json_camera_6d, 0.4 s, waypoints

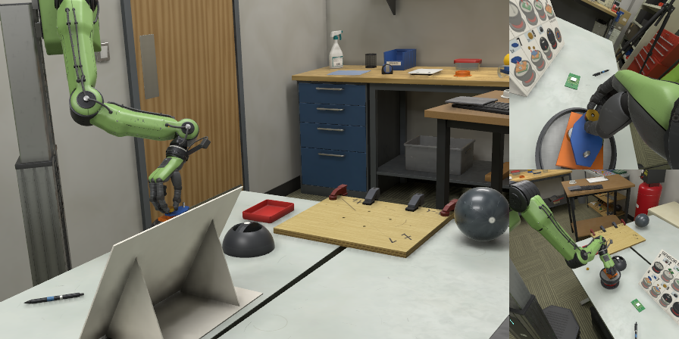R -231 103 1872, 14 99 6, -72 14 -68, 19, tips 15 30 124, 24 64 125, 6 65 125, -10 40 65. Base. Camera 1446, -5 -97 -25
{"arm": {"position": [-0.231, 0.103, 1.872], "rotation": [0.684, -0.051, -0.728, -0.717, 0.142, -0.683], "gripper": 0.019, "thumb": [0.015, 0.030, 0.124], "index": [0.024, 0.064, 0.125], "middle": [0.006, 0.065, 0.125], "ring": [-0.010, 0.040, 0.065]}, "base": [0.000, 0.000, 0.000]}

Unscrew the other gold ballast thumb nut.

{"arm": {"position": [-0.232, 0.103, 1.871], "rotation": [0.771, -0.039, -0.635, -0.622, 0.162, -0.766], "gripper": 0.003, "thumb": [0.016, 0.040, 0.122], "index": [0.023, 0.061, 0.125], "middle": [0.006, 0.060, 0.124], "ring": [-0.010, 0.041, 0.061]}, "base": [0.000, 0.000, 0.000]}
